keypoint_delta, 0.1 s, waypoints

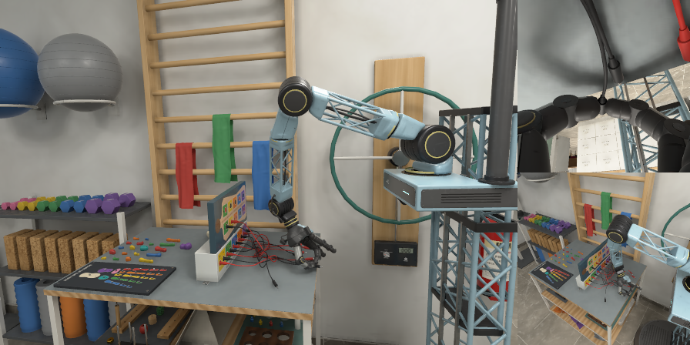R 206 571 1243, 45 85 -27, 65 -11 75, 5, tips 0 -16 158, 30 113 166, 0 12 160, -30 115 166. Camera 1394, -1 15 99, 100 4 0

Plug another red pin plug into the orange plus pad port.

R499497501503498504497499497t500502499i500497502m500497499r500501499
